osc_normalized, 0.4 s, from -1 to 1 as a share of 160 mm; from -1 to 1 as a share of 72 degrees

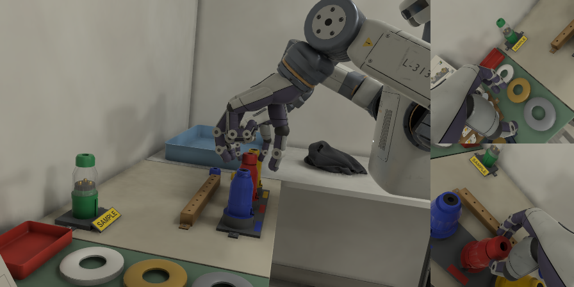R 448 -25 934, 0 -1 -100, 97 22 0, 43, tips 14 18 124, 24 76 125, 6 76 125, -10 43 56, -22 41 51. L 416 386 1033, 0 0 -100, -97 26 0, 59, tips 15 -10 124, 24 -84 126, 6 -84 126, -10 -40 66, -21 -39 60. Camera 374 938 1171, 17 -96 -21, -98 -20 9

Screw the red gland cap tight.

[-0.002, -0.002, 0.003, 0.003, 0.001, 0.512, 0.09, 0.000, 0.000, 0.000, 0.000, 0.000, 0.000, 0.000, 0.000, 0.000, 0.001, -0.011, 0.036, -0.003, -0.010, 0.019, 0.000, 0.000, 0.000, 0.000, 0.000, 0.000, -0.23, 0.000, 0.000, 0.000, 0.000, 0.000, 0.000, 0.000, 0.000, 0.000, 0.000, 0.000, 0.000, 0.000, 0.000, 0.000]
